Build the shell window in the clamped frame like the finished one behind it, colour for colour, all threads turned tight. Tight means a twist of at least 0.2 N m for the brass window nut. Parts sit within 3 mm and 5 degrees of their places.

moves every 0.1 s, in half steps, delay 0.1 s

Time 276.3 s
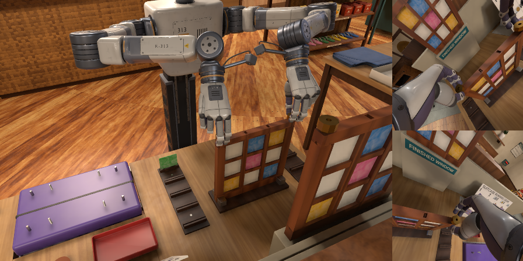C537 R514611392500600501527501404030t515524624i524569625m506569625r490540563l478539557e424566430 L567611414501600500486500599016t516468624i524437625m506439625r490458556l478458551e611569507

R500500500500388498500r500500502
R498498500500392498500r500500502l501500502e458528505
R498498498500396498500
R500498498500396498500
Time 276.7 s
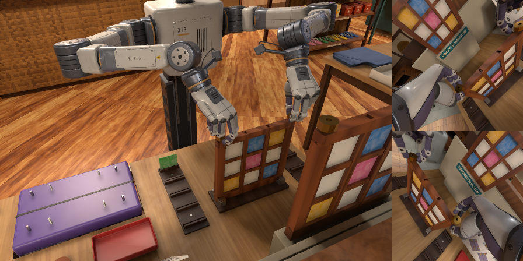C537 R514610392499600500584501446029t515524624i524569625m506569625r490540566l479539559e416572431 L567611414501600500486500599016t516468624i524437625m506439625r490458556l478458551e611569507

R500502498502394500500t500505500i500495500m500495500l500500501
R500502498500390500500 Lt498475490m499512494r500499500
R500500500500400498500t500505500i500495500m500495500
R500500500500436498500t500505500i500495500m500494500
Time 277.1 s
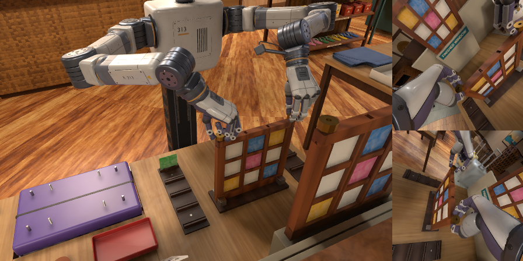C537 R514611392499600500599501513021t515528625i524564625m506564626r490540566l478539559e423579429 L567611414501600500486500599016t516468624i524437625m505439625r490457556l478458551e611569507

Rt500499500i500495500
R500500500i500495500m500499500
Rt500509498i499497499m500496498
Rt501521494i499493497m500492496r500500498l501500498
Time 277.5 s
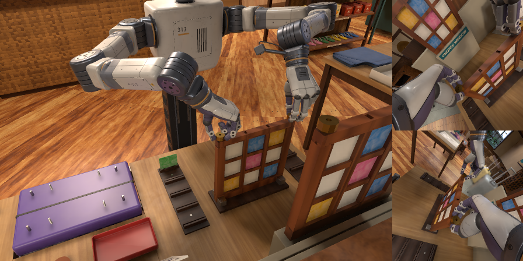C537 R514611392500600500597500524019t516527625i524561626m506562626r490540566l478539559e426579428 L567611414500600500486500599015t515468624i524437625m505439625r490457556l478458551e611569507

Rt503531489i498489495m499487494r500500497
Rt502530488i498487495m499487494l501500497
R498500498m499486493r500500497
Rr500500497l500500498
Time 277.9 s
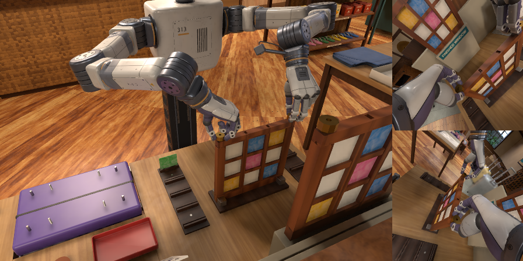C537 R513611392500600500597500524015t516531624i524561625m506562625r490540563l479539557e426579428 L567611414501600500486500599015t515468624i524437625m505439625r490457556l478458551e611569507

Rl500500498 Lt498475489i499511496
Ri498486495r500500497l500500498
hold
R500500498500502500500r500501497l500501498 L500498500500502500500
R500500498500530500500e476490504 L500498500500522500500
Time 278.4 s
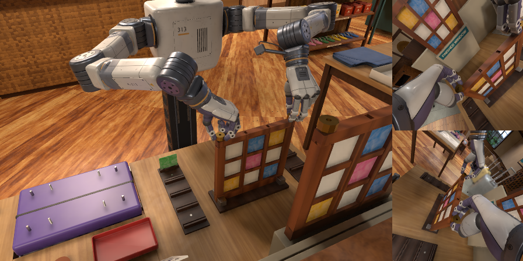C537 R513611392500600500597500524015t516531624i525561625m506562625r490540559l479540554e426579428 L567611414501600500486500599015t514468623i525437625m505439625r490457556l478458551e611569507

R500500498500572500500 L500500500500550500500
R500500498500600500500r500501498l500501498 L500498500500568500500e513520515
R500500498500604500500 L500498500500572500500
R500500498500602500500 L498498498500558502500
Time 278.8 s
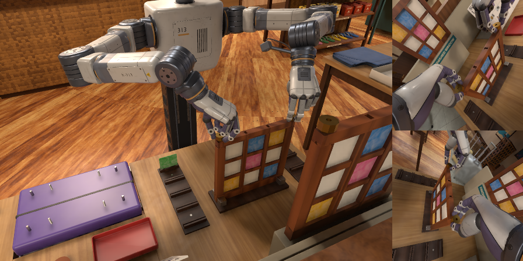C537 R513611392499600501595501470014t515531624i525561625m506561625r490541557l478541552e416574431 L567611415501600500524500597014t514467623i525437625m505439625r490457556l478458551e613572510

R500500500500602500500t502527489m500487494r499502499l500501499 L498500498500534502500
R500500498500604500500e520486496
R500500498498608500500
R500500498498612500500
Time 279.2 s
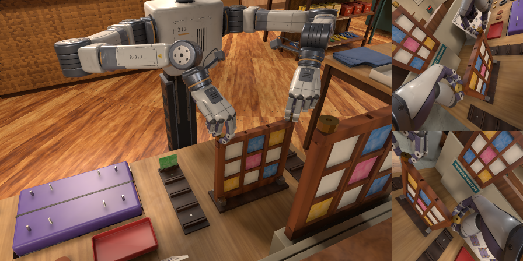C537 R513611392500600501554501416014t513531624i525560625m506561625r490543556l478542551e419571430 L567611415500600500538500593014t515467623i525437625m505439624r490457556l478458551e613574509

R500500498500614500500t505528489i496487495e578468492
R500500496500616500500t504519494i497492497m500491496
R498498496500618502500t501504499i499498499m500498499
R498500498500604502500t500499500i501502500m500501500
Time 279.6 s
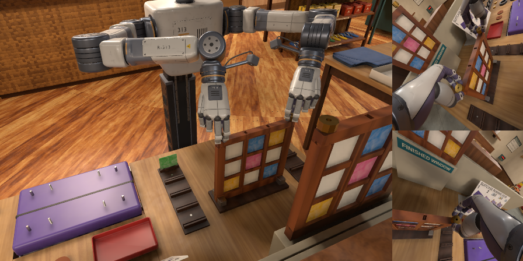C537 R514611392501600500481500402016t513530624i525560625m506561625r490543556l478542551e435566429 L567611415500600500538500593014t515467623i525437625m505439624r490457556l478458551e613574509

R498500498500566502500t501497500i501504500m500504500
R498500500500514502500t502495499i501508500m500507500r500500501l500500501
R498500500502454502500t503495500i499508501m500508500r500499504l500498503e462498499
R498502500502412500500t502497500m500504500l501498505
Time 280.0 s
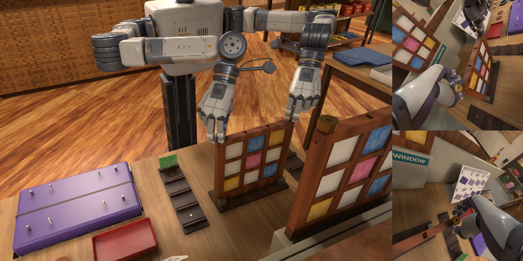C537 R514611392500600500465500406027t514525624i526567625m506568625r490542557l478542552e440566429 L567611415500600500538500593014t515467623i525437625m505440624r490457556l478458551e613574509

R496502500502390500500t501499500i498502500r500498507l501498506e402508504
R496502500500384500500t501501500r500500504
R498500500500384500500r500500503l500500503
R500500500500386498500r500500502l500500502
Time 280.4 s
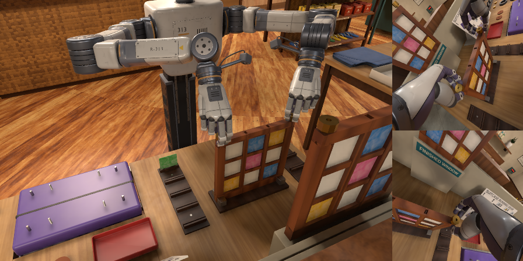C537 R513611392499600500537501407029t515524624i524569625m506569625r490541563l478540558e422569430 L567611415500600500538500593014t515467623i525437625m505440624r490457556l478458551e613574510

R498500500500390498500r500500502e451524508 Lt497477491m501512494
R498500500500392498500
R498500500500394498500r500500501
R500502498502394500500t500503500i500498500m500497500r500499501l501499501
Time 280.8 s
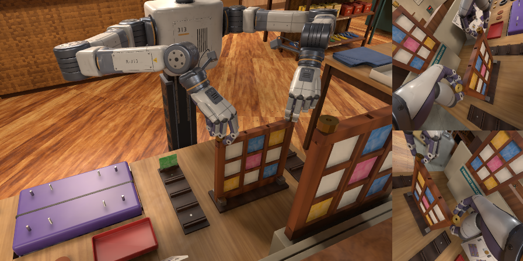C537 R513611392499600500589501455029t515525624i524569625m506569625r490541565l478540559e415575431 L567611414500600500537500593015t515467623i525437625m506440624r490457556l478458551e613574509

R500500498502392500500t500504500i500496500m500496500r500499501
R500498500500392498500t500504500m500496500
R500500502500420498500t500504500i500496500m500495500
R500500500500460498500t500504500i500496500m500496500
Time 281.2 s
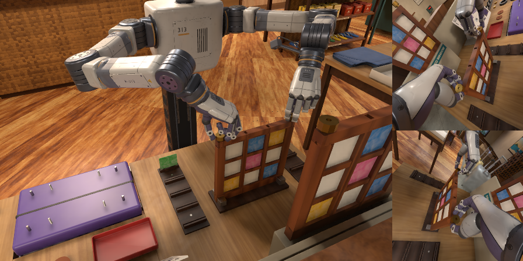C537 R514611392500600500598500520021t515528624i524565625m506564625r490540566l479539560e425580428 L567611414500600500538500593015t515468623i525437625m506440624r490457556l478458551e613574509

Rt500499500i500496500m500495500
Ri500498500m500495500
R498500500t500503500i500499500m500499500
R496500500500518500500t501515496i499494498m500495497r500500498l500501498 L496498500500512498500
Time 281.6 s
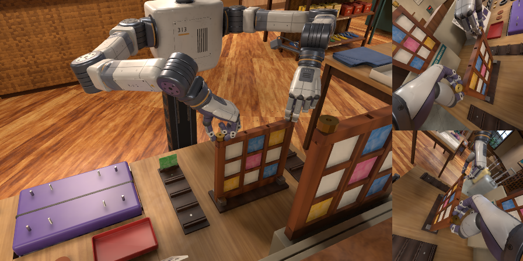C537 R514611392500600500597500524019t515528625i524563625m506561626r490540566l479539560e427580428 L567611414500600500538500593015t515468623i525437625m506440624r490457556l478458551e613574509

R496500498500556502500t502525492i498489496m499491495r500500497l501500497e453486510 L496498500500538498500
R496500498500590502500t502521493i498491497 L496500500500562500500
R498500500498606500500i498490497r500500497l501500497 L496500500500574500500
R498500500498606498500t502520493i498489496m500490496r500500497 L496500502500568500500e479514470
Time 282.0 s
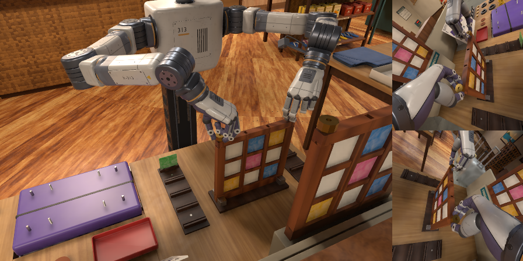C537 R513611392499600500597501476015t515531624i524562625m505560624r490540563l479539557e417577430 L568611414500600499565500576015t516468623i525436625m506440624r490457556l478458551e612578506

R500498500500604498500t503523492i498487496m500489496l500500497 L494498502500546500500
R500498500500604498500t503527490i498486495m500488495r500500497l500500498
R500498502500608500500l500500498e532460497
R500500502500612500500t504528489r500501497l500501498 Lt494475490i497513496
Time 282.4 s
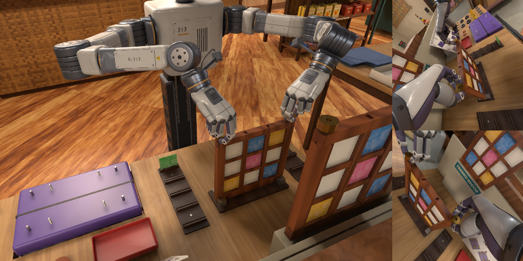C537 R513611392500600500559500419015t514530624i524561625m506559625r490540559l479539554e418570431 L568611414500600499579501562015t518468624i525436625m506441624r490457556l478458551e610578504

R500500500500614500500
R500500500500616500500t504523492i498490497m500491496
R500498500500616500500t501509498i499496499m500497499r500500501e604480493 Lt493476490
R502498500500612502500t500499500i500501500m500501500r500499501l500499501
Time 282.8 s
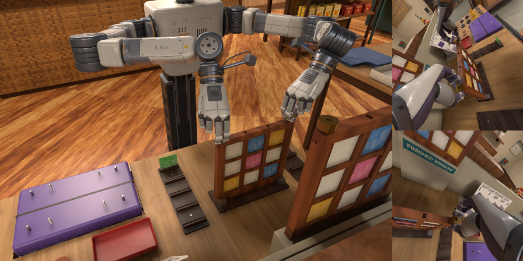C537 R513611392501600500487501401016t514530624i524561625m506560625r490541558l479540552e433565429 L568611414500600499579501562015t518468624i524435625m505441624r490457556l478458551e610578504

R502498500500578502500t501497500i500504500m500503500
R500500500500532502500t502497500i500506500m500505500
R498500500500470500500t503496500i500506501m500508500r500500503l500500502 Lt498477491i498515495m500511494
R494500502502422500500i500504500m500507500r500500504e430502500 Lt505479493i498516496
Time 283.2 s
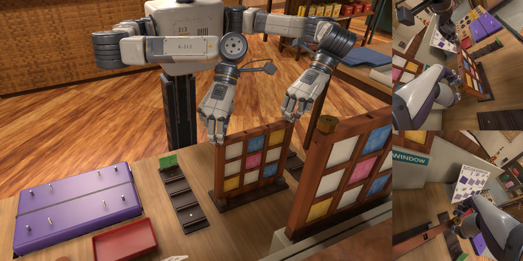C537 R514611391500600500461500408026t514525625i524566625m506565625r490540559l478539554e441565429 L568611414499600499579501562010t508464622i524436625m506442623r490457556l478458551e610578504

R494498504502394500500t501499499m500504500r500499503l500501504
R494498504500386500500t500501500i500501500r500500502l500500503 Lt506478492i497516495m500511494
R498498504500384500500i500501500r500500502l500501503e410522509
R498498504500386500500r500500502l501500502 Lt507477491
